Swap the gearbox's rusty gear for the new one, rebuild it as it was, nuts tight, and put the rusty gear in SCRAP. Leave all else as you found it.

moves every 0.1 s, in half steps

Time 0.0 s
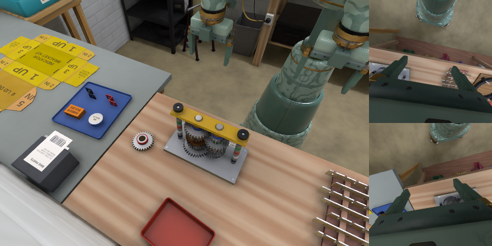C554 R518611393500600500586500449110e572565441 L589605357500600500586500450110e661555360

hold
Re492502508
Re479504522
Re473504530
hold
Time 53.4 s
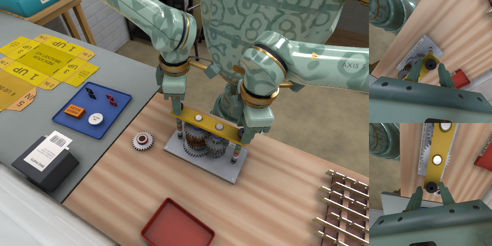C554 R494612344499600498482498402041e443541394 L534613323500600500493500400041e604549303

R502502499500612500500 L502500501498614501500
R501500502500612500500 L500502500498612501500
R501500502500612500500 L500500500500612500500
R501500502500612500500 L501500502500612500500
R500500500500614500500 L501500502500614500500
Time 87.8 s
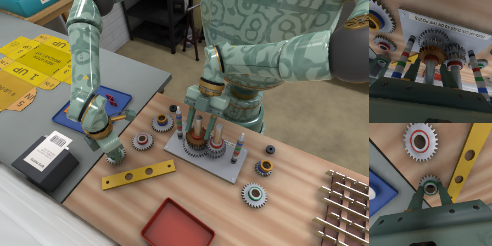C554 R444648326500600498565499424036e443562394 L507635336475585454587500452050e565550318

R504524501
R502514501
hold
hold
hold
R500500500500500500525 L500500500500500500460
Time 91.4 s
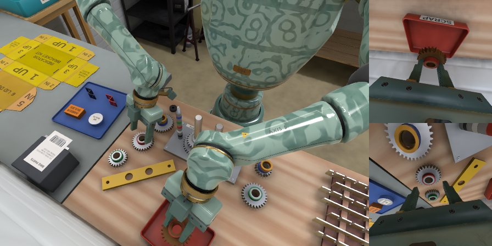C554 R462643340475593475570500429061e436556403 L492633271466585461575500434036e578563311

L502552506e488532509
L501526504
L501508504
hold
hold
L501498502
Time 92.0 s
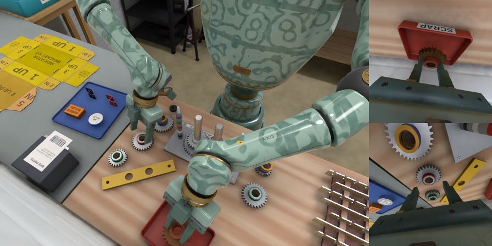C554 R462643340475593475570500429061e436556403 L492639272465585461574500433036e577568313

hold
R501500502 L501498502
R501506502 L501510502
R499516502 L501524502
R499524502 L502538501
R501528502 L502540499
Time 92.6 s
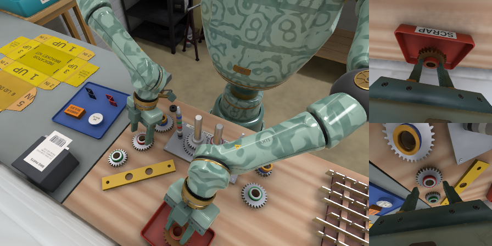C554 R462646341475593475570500429061e437558403 L492644272465585461574500433036e575571314

R501524502 L501534502
R502516501 L501520502
R501506502 L501508502
hold
L501498502
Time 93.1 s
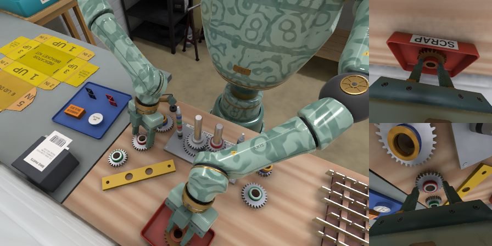C554 R462650341475593475570500429061e437560403 L492650272465585461574500433036e574575316

hold
R500500500500502500460 L501500502500500500525
R500500500500502500460
R502498499500500500460
hold
hold
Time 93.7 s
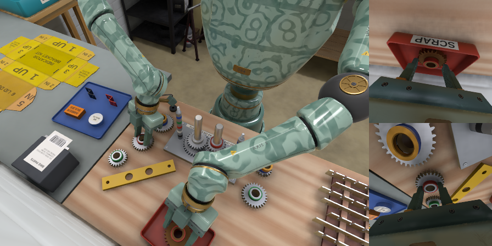C554 R462650341475593475570500428036e437560402 L492650272465585461574500433061e574575317

R501498502
R501494502 L501494502
R501484502 L500484500
R500468500498498501500 L500472500
R502442499498494501500 L502450501
R504418499500492500500 L505434503e519456477
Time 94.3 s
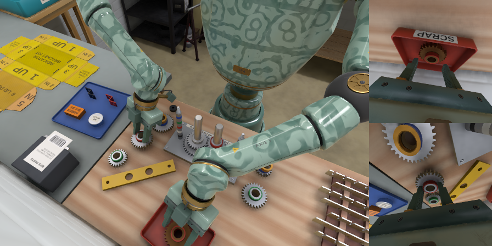C554 R462644341475593474571499430036e436556404 L492644272465585461574500433061e576572314

R502400501500492500500 L519440510503498497500
R502392501500490500500 L538458517509496494500
R502390499500490500500 L564478531516492490500
R506390498500490500500 L585494540521490486500
R516394498500490500500 L599502547525490483500
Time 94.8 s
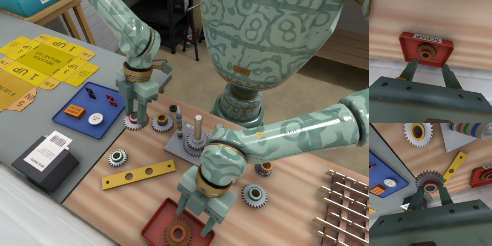C554 R462618341478594472577499436036e434540410 L504635278473591468578501437061e587563308

R532404496500490500500 L604504549524490481500e563474479
R560430493501488502500 L604502549524488481500
R586456490501488502500 L604502551526488481500
R602478488500490500500 L604502549526488481500
R606486487500490500500 L599504548526488481500
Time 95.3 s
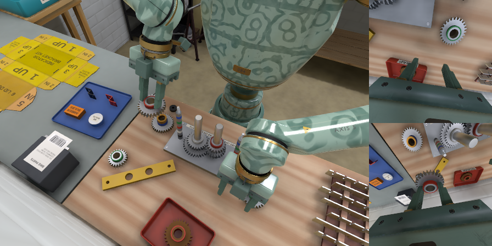C554 R479602339480593471582500443036e440530403 L530636290490598486584501445061e604557304

R607492489500490500500 L588510545525490483500
R604494487498490501500 L572518537521492484500
R592496488498490499500 L545530523512494491500
R575500493500492500500 L524538512
R547510496 L510534506
